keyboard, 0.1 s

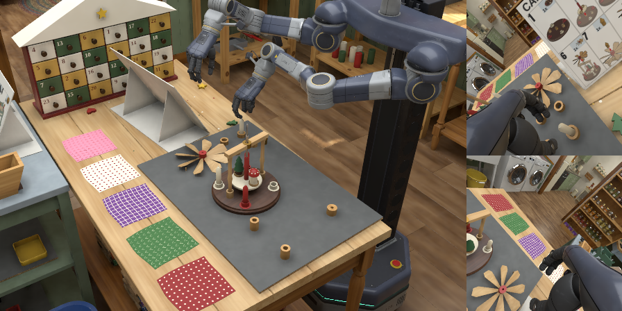R -97 834 1571, 0 100 0, -62 0 -79, 47, tips 15 15 124, 24 78 125, 6 78 125, -10 40 66, -21 40 59. L 42 1042 1674, 1 100 0, 80 -1 60, 36, tips 15 -21 125, 24 -72 125, 6 -72 125, -10 -40 66, -22 -39 60. Base. Camera 1166, 0 60 80, 100 0 0

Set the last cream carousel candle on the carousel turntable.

R> s1 x1 L> a1 w2
